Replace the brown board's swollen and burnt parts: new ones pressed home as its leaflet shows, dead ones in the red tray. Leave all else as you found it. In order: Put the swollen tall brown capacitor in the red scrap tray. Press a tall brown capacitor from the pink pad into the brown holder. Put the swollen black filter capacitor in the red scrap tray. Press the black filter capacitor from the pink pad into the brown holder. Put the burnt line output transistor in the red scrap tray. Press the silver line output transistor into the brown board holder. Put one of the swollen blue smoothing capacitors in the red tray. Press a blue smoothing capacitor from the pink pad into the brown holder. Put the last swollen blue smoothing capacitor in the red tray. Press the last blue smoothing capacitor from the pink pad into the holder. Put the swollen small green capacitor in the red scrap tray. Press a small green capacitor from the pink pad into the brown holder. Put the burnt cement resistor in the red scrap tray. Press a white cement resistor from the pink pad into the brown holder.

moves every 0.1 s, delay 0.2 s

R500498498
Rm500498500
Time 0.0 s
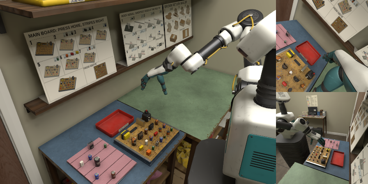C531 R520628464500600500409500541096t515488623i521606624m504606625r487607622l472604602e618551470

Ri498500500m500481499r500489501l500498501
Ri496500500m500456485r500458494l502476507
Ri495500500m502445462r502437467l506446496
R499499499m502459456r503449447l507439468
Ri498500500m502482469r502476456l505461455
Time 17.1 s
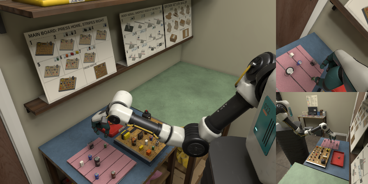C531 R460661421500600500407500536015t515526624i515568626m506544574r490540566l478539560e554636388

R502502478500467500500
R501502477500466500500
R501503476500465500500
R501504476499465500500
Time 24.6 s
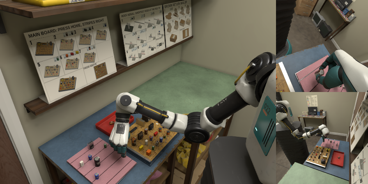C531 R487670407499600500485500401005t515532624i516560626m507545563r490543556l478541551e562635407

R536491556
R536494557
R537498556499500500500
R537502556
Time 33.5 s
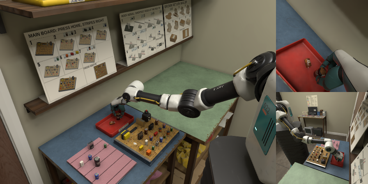C531 R472683484500600500408500540010t515530624i515564625m506545563r490543556l478542551e557622426

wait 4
R501497498
hold
hold
hold
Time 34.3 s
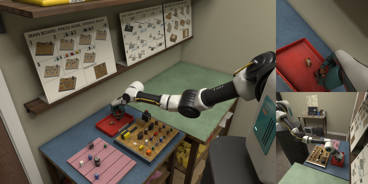C531 R472683484500600500408500540010t515530624i515564625m506545563r490543556l478542551e557622425

Rt501506498i501493498
R502497498t499500500i500499500
R501496498t500498500i500502500
R501495499t500496500i500504500
R501492499i500504500
R501489498
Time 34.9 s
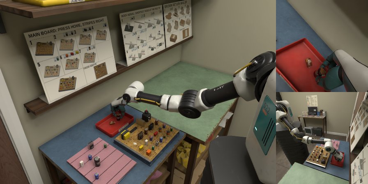C531 R472683484500600500408500540012t514528624i515565625m506545563r490543556l478542551e557622425

R500484493t500498500i500502500m500499504r500499502l500499501
R498481485500498500500i500502500m500499506r500498506l501498505
R495483471500495500500m500500506r500498504l500498504
R492486457499494500500m500501504r500497504l501498506
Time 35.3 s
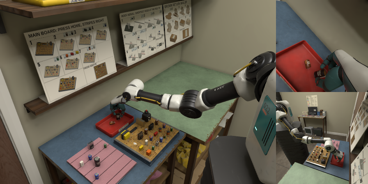C531 R472679482500600500408500540017t515525624i515569625m506545564r490543556l478542551e559623426

R490490446499492500500m500500502r500498504l500500503
R489492439500491500500t500499500m500500502l500500503
R488494438500490500500m500500502l500500502
R488496437500490500500m500500502r500501502
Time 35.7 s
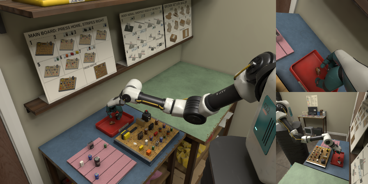C531 R468673463500600500405500530019t515524624i515571625m506545570r490539563l478540557e562630417

R488498438500491500500m500500502
R488499438500490500500l501500501
R488499438500490500500m500500502
R488499439499491500500r500500501
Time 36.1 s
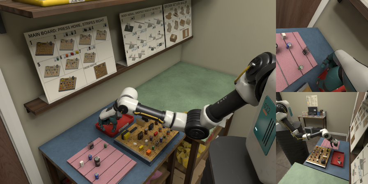C531 R463672439500600500402500518020t514523624i515571625m506544572r490540565l478539559e560635405

R489500443499491500500m500499501
R492501453500492500500
R494501466500495500500
R496500479500497500500
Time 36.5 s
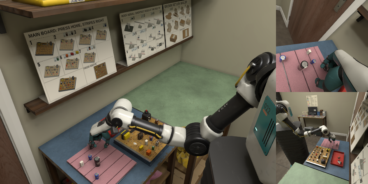C531 R458672413500600500400500504020t514523624i515571625m506544574r490540566l479539560e556637388

R499499490
hold
hold
hold
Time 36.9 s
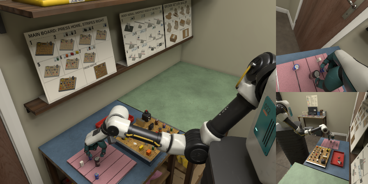C531 R455673403500600500400500498019t514523624i515571625m507543574r490540566l479539560e554637380

hold
R501501499
R501505499
R501510499
R500512499
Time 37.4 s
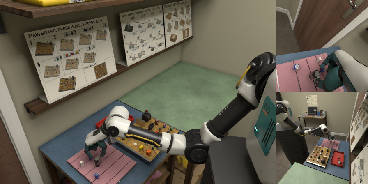C531 R456674403500600500400500498019t514523624i515571625m507543574r490540566l479539560e554637380

R501512499
R501511499
R501508499
R500504499
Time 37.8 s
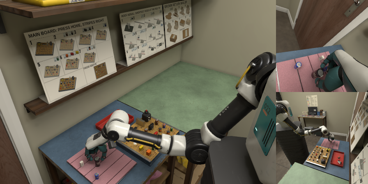C531 R456680403500600500400500498019t514523624i515571625m507543574r490540566l479539560e555637381

R501501499
hold
hold
Rt501503501i500495500
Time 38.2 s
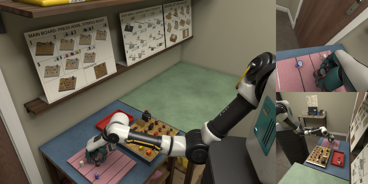C531 R456682403500600500400500498019t514523624i515571625m507543574r490540566l479539560e555637381

hold
Rt501504500i500495500
Rt500505500i500495500
Rt500505500i500495500
Ri500497500
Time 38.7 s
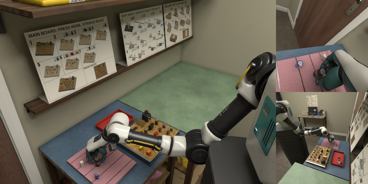C531 R456682403500600500400500498012t515527625i515565626m507543574r490540566l479539560e555638381

R500497499t500505498i501495498r500500499l500500499
R500495499t501510497i502489497m500500497r500500497l500500497
R501492499t501515495i502484495
R501489499m500500497r500500497
R501490499t501516495i502485495m500500497r500500497l501501498
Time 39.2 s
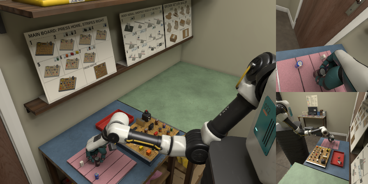C531 R455681403500600500400500498010t515528624i516564625m507543573r490540565l479539559e555637381

R500491499m500500497r500500497l501501498
R501494499m500500497r500500497l501501498
Rt502515496m500500497r500500497l500500498
hold
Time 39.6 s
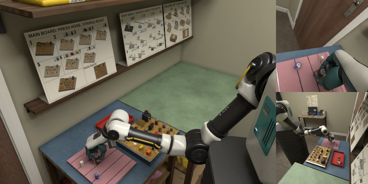C531 R456678403500600500400500498009t515529624i515563625m507544569r490540561l479540556e555637381

Rm500500497r500501498l500500498
hold
hold
Rm500501498r499501499l500501498
R500499499
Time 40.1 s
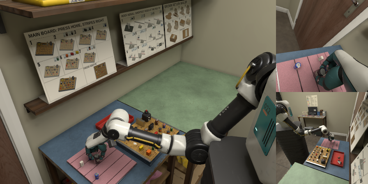C531 R456678403500600500400500498009t515529624i515563625m507544564r490541558l479541552e555637380

hold
Rr500501499
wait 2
R503496500
R506494503
R516492510500501500500
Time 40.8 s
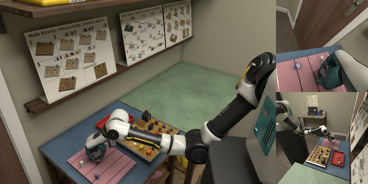C531 R455678403500600500400500498010t515529624i515563625m507545563r490542556l478541551e555637381

R528491518
R543492527
R553492535500501501500
R559493539
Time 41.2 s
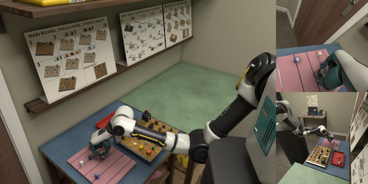C531 R462675408500600500400500499010t515529624i515563625m507545563r490542556l478541551e560640384

R557494538500501500500
R546497530
R534500521
R519504511
